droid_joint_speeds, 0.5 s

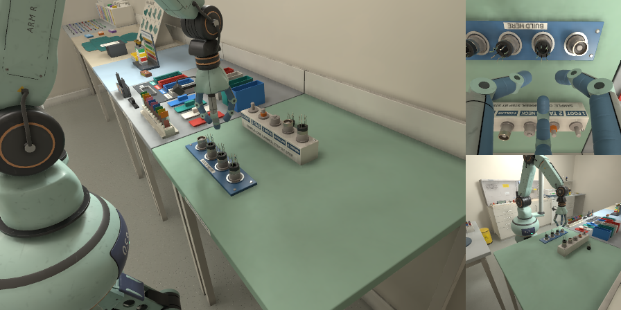R joints -31 16 118 -6 40 -42, 346 216 115, 0 0 -100, 22 98 1, 36, tips 0 -26 146, 23 13 147, -23 13 147. Torso joints 277. Base. Camera 259 -559 497, 13 83 -54, 97 -22 -11

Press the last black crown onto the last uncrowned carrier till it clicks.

[0.08, 0.41, -0.80, 0.05, 0.38, -0.13, 0.74, 0.000, -0.002, 0.002, 0.000, 0.000, 0.000, 0.000, 0.000, 0.000, 0.000, 0.000, 0.000, 0.000]
